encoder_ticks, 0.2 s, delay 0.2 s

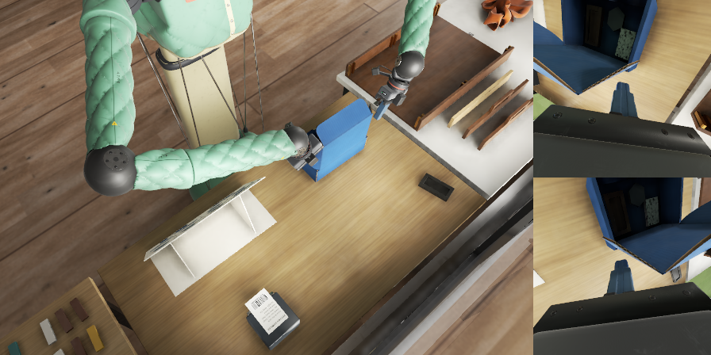R joints 83 31 -114 112 76 -42 84, 622 52 178, -2 42 -91, 0 91 42, 0. L joints 84 70 -116 115 96 -44 39, 612 347 178, 1 -43 -90, -7 90 -43, 0. Torso joints 902. Base. Camera 1163 -441 1333, -43 25 -87, 57 82 -5
2996,2396,746,3323,2916,1568,3004,0,3008,2846,726,3352,3138,1543,2496,0,902,0,0,2048

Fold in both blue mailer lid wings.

2996,2396,747,3324,2912,1567,3012,0,3008,2845,726,3354,3134,1545,2501,0,902,0,0,2048
